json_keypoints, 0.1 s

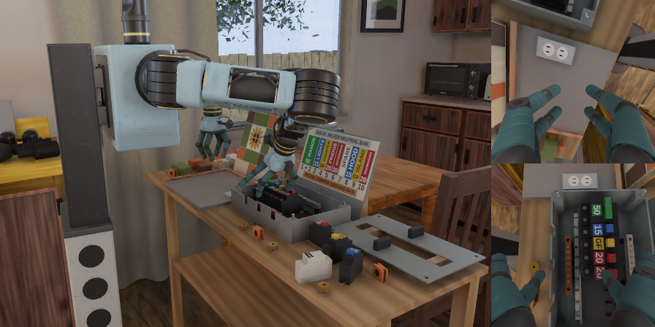R 401 -18 103, -6 44 -89, 99 12 0, 112, tips 19 -92 115, 19 92 115, -19 51 131, -19 -51 131. L 326 254 146, 0 0 -100, -93 -37 0, 35, tips 19 25 131, 19 -26 131, -19 -25 131, -19 25 131. Base. Camera -147 -1078 497, 39 88 -26, 91 -41 -2
{"right": {"points": [407.8, -71.6, 210.7, 335.8, -26.0, 103.6, 466.6, -10.7, 103.1], "thumb": [18.6, -91.9, 115.2], "index": [18.6, 92.5, 115.0], "middle": [-18.6, 50.9, 130.9], "ring": [-18.6, -51.3, 131.1]}, "left": {"points": [325.9, 254.1, 266.3, 300.5, 243.9, 146.3, 351.3, 264.2, 146.3], "thumb": [18.7, 25.4, 130.9], "index": [18.6, -25.5, 131.0], "middle": [-18.6, -25.2, 131.0], "ring": [-18.6, 25.3, 131.1]}, "base": [0.0, 0.0, 0.000]}

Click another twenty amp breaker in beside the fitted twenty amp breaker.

{"right": {"points": [418.5, -70.1, 219.2, 346.5, -24.5, 112.1, 477.3, -9.1, 111.7], "thumb": [18.5, -91.9, 114.6], "middle": [-18.6, 50.9, 130.7], "ring": [-18.6, -51.7, 131.1]}, "left": {"points": [325.5, 254.1, 266.2, 300.1, 243.8, 146.2, 351.1, 264.2, 146.2], "thumb": [18.7, 25.7, 131.0], "index": [18.6, -25.6, 131.4], "middle": [-18.6, -25.7, 131.6], "ring": [-18.6, 25.7, 131.5]}}
